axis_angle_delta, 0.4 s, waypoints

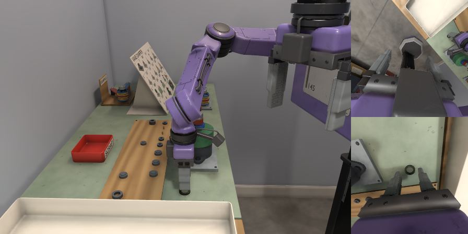R 517 27 35, -1 -1 -100, 20 98 -1, 45. L 374 282 332, 0 0 -100, 38 -92 0, 94. Base. Camera 616 648 500, -11 -91 -41, -99 14 -3

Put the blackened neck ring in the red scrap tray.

right position: 0.1 0.0 -2.9; rotation: 0.61 -0.79 0.01 0.3
left position: 0.0 0.0 0.0
base: 0.0 0.0 0.0
